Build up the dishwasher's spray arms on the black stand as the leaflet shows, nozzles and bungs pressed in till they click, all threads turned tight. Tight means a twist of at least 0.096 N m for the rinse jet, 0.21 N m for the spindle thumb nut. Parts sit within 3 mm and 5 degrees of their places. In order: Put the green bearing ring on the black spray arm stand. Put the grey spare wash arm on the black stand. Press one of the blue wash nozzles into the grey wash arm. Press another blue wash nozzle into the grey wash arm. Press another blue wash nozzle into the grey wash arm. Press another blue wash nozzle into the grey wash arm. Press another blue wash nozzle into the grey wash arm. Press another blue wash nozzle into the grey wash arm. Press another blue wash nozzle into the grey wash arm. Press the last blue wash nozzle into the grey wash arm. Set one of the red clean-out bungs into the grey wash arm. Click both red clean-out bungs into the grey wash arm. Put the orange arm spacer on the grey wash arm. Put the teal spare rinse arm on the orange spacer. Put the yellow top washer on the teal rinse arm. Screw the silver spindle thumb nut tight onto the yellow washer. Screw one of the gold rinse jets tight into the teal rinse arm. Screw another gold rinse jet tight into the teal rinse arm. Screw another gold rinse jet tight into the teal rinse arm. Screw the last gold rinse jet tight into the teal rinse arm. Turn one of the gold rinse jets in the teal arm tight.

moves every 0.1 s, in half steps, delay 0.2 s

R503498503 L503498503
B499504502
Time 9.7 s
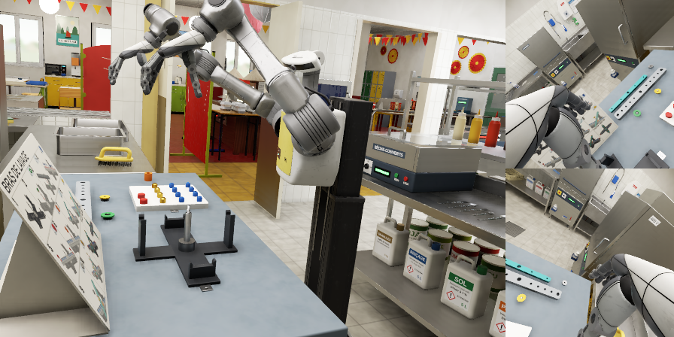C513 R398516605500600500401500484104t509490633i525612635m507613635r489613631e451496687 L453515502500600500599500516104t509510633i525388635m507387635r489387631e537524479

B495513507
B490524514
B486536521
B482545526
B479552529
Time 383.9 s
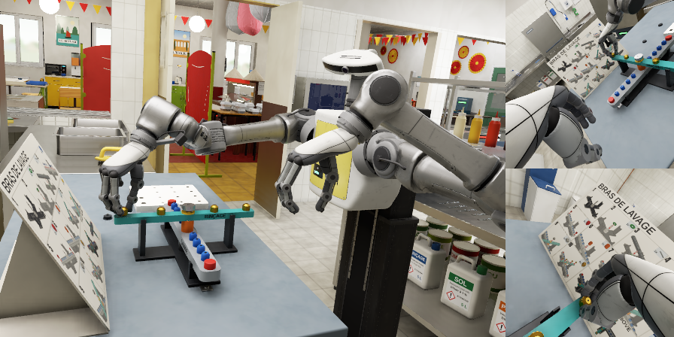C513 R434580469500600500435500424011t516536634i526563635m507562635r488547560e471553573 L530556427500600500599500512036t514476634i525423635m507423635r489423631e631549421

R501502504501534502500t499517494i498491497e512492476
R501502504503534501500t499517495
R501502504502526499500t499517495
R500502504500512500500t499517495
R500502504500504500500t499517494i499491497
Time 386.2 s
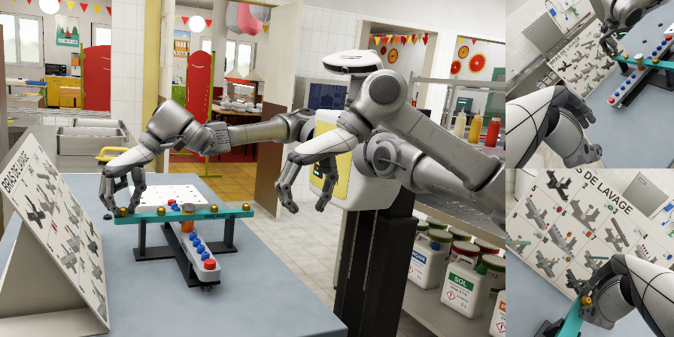C513 R434581469500600500411500455014t516534634i526565635m507563635r488547560e475552566 L530556427500600500599500512036t514476634i525423635m507423635r489423631e631549421

R529496508t500498500m500505499r501497507
R503496535498498501500m500504499r501497507
R482498549498496501500t500501500i499501500r500499506
R471500560m498496498r500500504
R470498552501498497500m498489497r500500503
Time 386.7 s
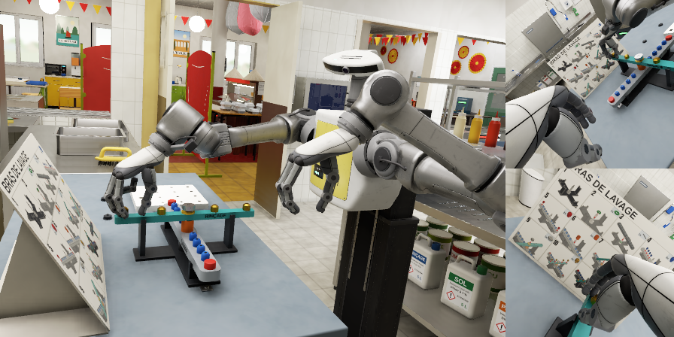C513 R439581468499600499412499453027t515531634i526569635m509579637r489544567e475554565 L530556427500600500599500512036t514476634i525423635m507423635r489423631e631549421

R466498523i497493499m499491498
R468498489i498490498m500497500
R471498475500498500500i500497500m500500501
R476498477i501500500
R495496474499498503500i500501500
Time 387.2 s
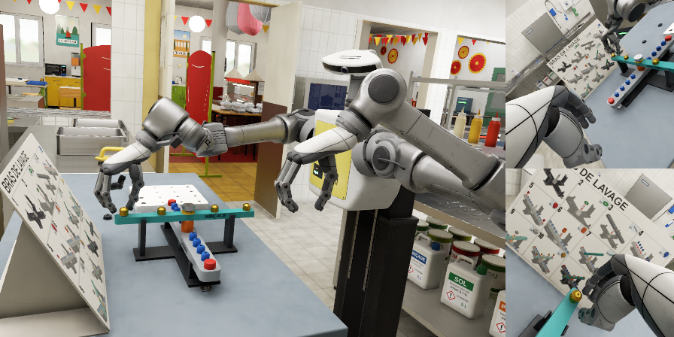C513 R430581473501600500412501452021t515532634i525569635m506569634r489544571e472554570 L530556427500600500599500512036t514476634i525423635m507423635r489423631e630549421

R513496472499498503500i500501500
R524498467498496501500
R535498463498496501500e522486468
R553498471t501507499
R558500489498500501500t503515498
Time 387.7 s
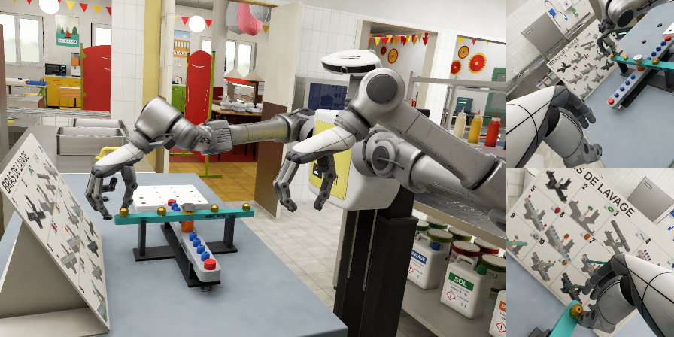C513 R429581468500600501414501449031t514522636i526570635m506570635r489544571e477551564 L529555428501600500599499512036t514476634i525423635m507423635r489423631e630549421

R541500512500498500500
R521498528t500501500
R498496541499498498500
R480498548t500498500
R465500556502500499500m499495499
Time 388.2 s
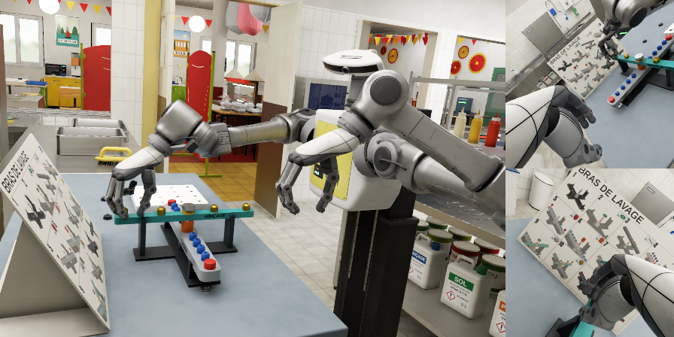C513 R440581466500600500415500447021t516533634i526570635m507572635r489544571e475553566 L530556427500600500599500512036t514476634i525423635m507423635r489423631e631549421

R463500555502500499500m497487497
R464500524502500499500m499489497
R470498488500498500500i497490498m500498499
R474496471500498500500i499498499m500501500
R481498471500498500500m500502501
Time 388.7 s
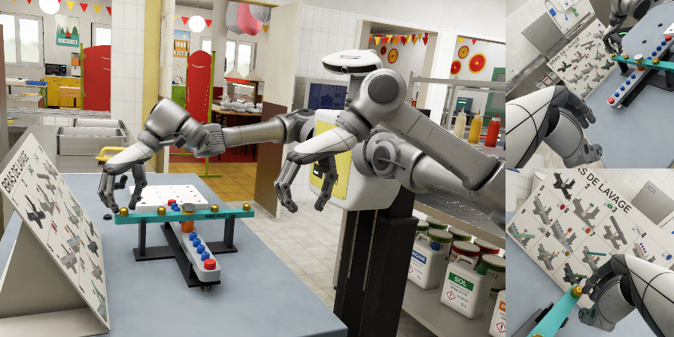C513 R431581475500600500416500445021t515532634i526570635m506567634r489544571e470555574 L529556428500600500599500512036t514476634i525423635m507423635r489423631e630549421

R496498474i500501501
R515498473499498503500
R525496469
R538498464498496501500
R556498473t501506500
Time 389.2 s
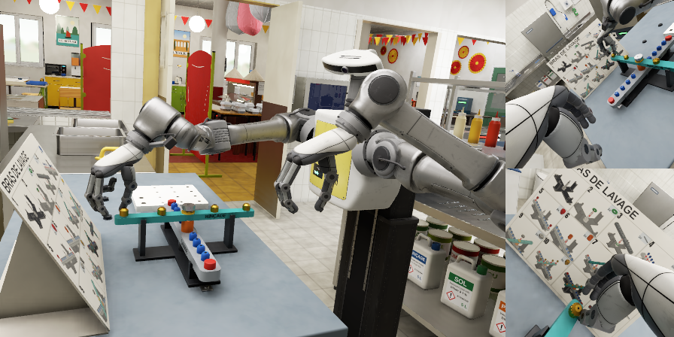C513 R428581468500600501417500444025t515528634i525570636m506569635r489544571e475551566 L529556428501600500599499512036t514476634i525423635m507423635r489423631e630549421

R566498488498498501500t502513499e495512508
R544500514500500500500
R521498528499498498500t500501500
R494496541499498498500t500499500
R475498548500498500500
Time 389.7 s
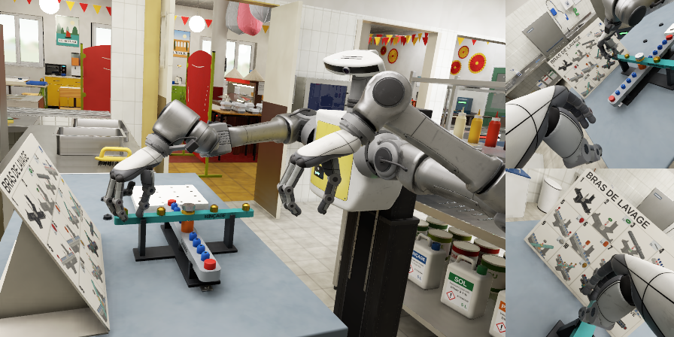C513 R441581465499600500419500441020t516533634i525569636m506569635r489544571e475553566 L531556426500600501599500512036t514476634i525423635m507423635r489423631e631550421

R461500555502500499500m499497499
R458502554502500499500m497489497
R464500522502500499500m499490497
R471498485i498491498m500498499
R477496468500498500500i500498499m500501500
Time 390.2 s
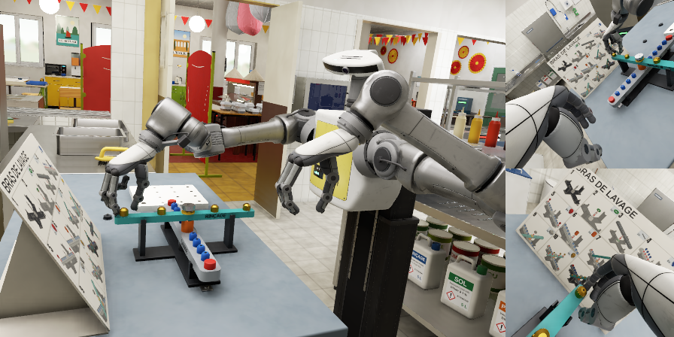C513 R433581475500600500421500439023t515532634i526573637m507570635r489544571e469556575 L530556427500600500599500512036t514476634i525423635m507423635r489423631e631549421

R482498470
R499498475499498503500
R518496474498496501500i500501500
R527496470
R540498466498498501500
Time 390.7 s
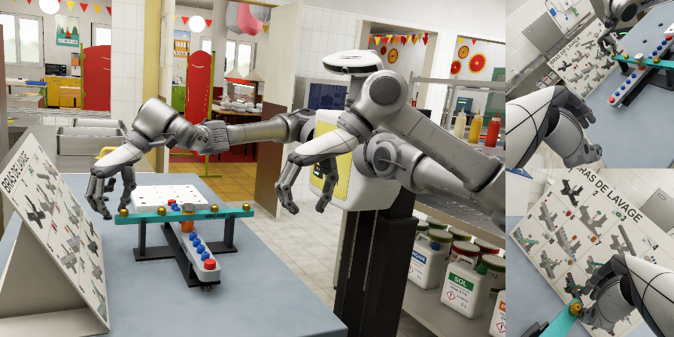C513 R428581468500600501422500438022t515531635i525569635m506569635r489544571e474552568 L530556427500600500599500512036t514476634i525423635m507423635r489423631e631550421

R559498476498496501500e505502492
R571498490t502509498
R544498514
R519498529500500500500t500502499
R490498542499498498500t500499500
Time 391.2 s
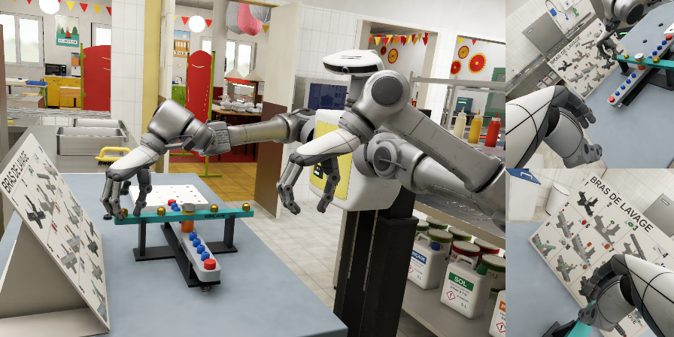C513 R440581464499600500424500435022t515532634i525570635m506569635r489544571e475552566 L531556426500600501599500512036t514476634i525423635m507423635r489423631e631550421

R473498547501496497500
R458500552
R458502552502500499500m498488497
R474500540m499489497
R494500519i498489499m500498500
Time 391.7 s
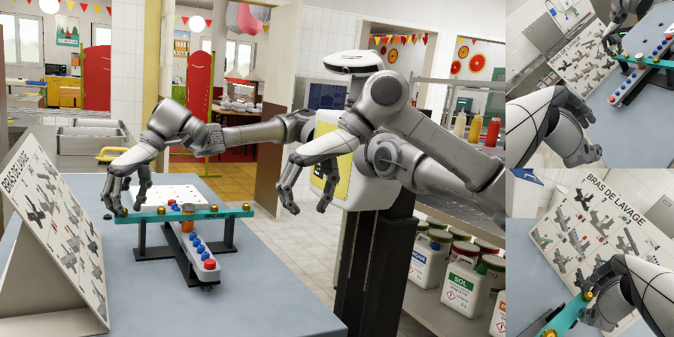C513 R435580473500600500426500433028t516532634i528578637m507573636r489544571e470555575 L530556426500600500599500512036t514476634i525423635m507423635r489423631e631549421

Ri500497500m500501501
Rm500502501
Ri500501500
hold
R500498504
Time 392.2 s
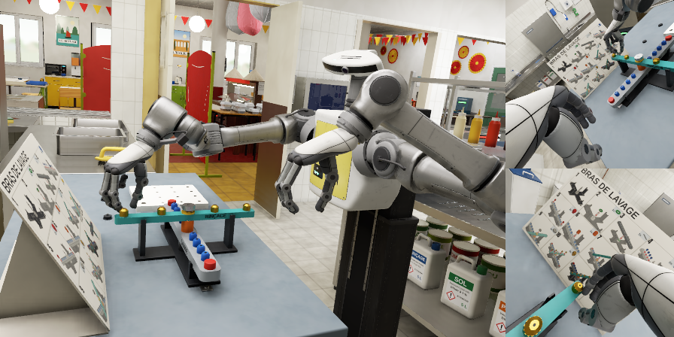C513 R433581476500600500425500433021t515532634i526569636m507569635r489544571e468556578 L530556427500600500599500512036t514476634i525423635m507423635r489423631e630550421

R501498502
hold
hold
hold
R500498500
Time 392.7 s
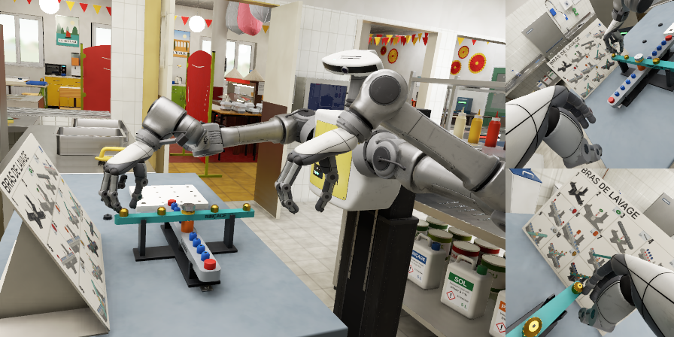C513 R433581476500600500425500433022t515532634i525569636m507569636r489544571e468556578 L530556427500600500599500512036t514476634i525423635m507423635r489423631e631549421

R490498485
R481498471500498500500
R478498470
R480496475498498501500
R499496475
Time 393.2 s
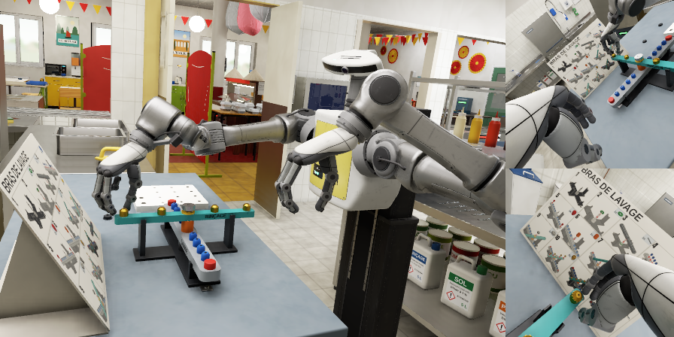C513 R430581472501600501426501433022t515532634i525569636m507569636r489544571e470554573 L530556427500600500599500512036t514476634i525423635m507423635r489423631e631549421

R518496474499498503500
R531498474499496503500
R542498469t500502500
R556498483t501504500
R560498501498498501500t502512499e489516521
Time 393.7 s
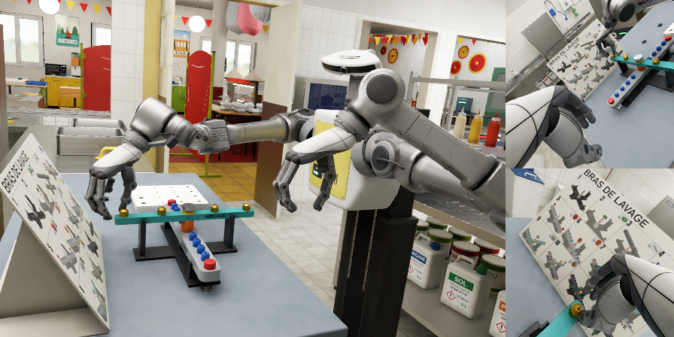C513 R429581467500600501427500431028t514525635i525569636m507569636r489544571e474551567 L529556428501600500599499512036t514476634i525423635m507423635r489423631e630549421

R536498521500498500500
R518500532t500502500
R494498536499498498500t500499500
R475498537
R462500542502500499500m499495498
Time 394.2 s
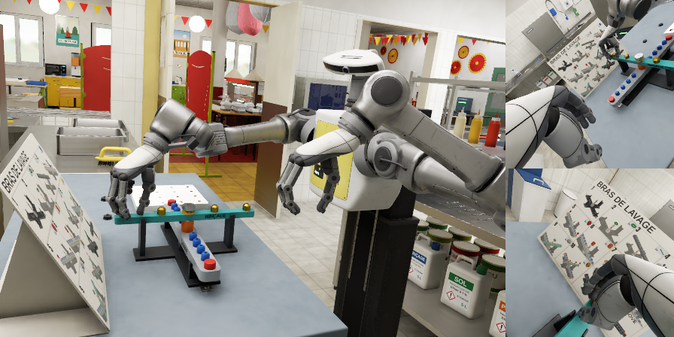C513 R440581468500600500430499429022t516533634i525569636m507572636r489544571e472554571 L530556427500600500599500512036t514476634i525423635m507423635r489423631e631549421

R462500540502498499500m498490497
R465500515m499491497
R475500484500500500500i498491498m500498500
R482496468500498500500i499497499m500501500
R487496471
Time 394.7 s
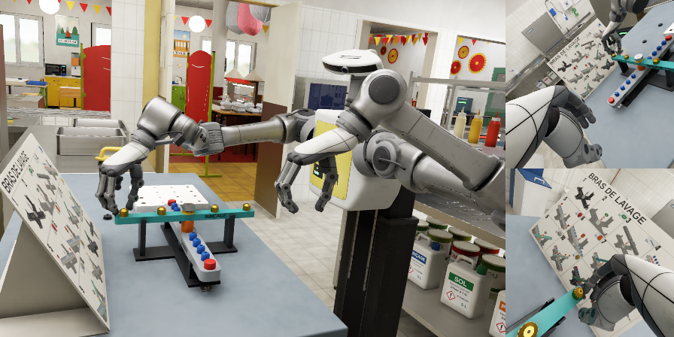C513 R431581473500600500431500428021t515532634i526570636m506567634r489544571e469555576 L529556427500600500599500512036t514476634i525423635m507423635r489423631e631549421

R502498476499498503500i500501500m500502500
R516496481499498503500
R529498481498498501500
R540498476498496501500
R555498486
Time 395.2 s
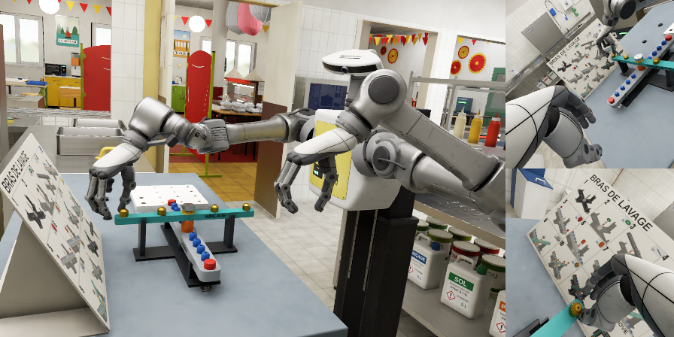C513 R429581467500600501432500426023t515530635i525569635m506570635r489544571e473551568 L529556427501600500599499512036t514476634i525423635m507423635r489423631e630549421

R566498501497498499500
R561496509497498499500t501506499
R524498523
R491502533501498497500t500501500e487500522
R469500537t500499500
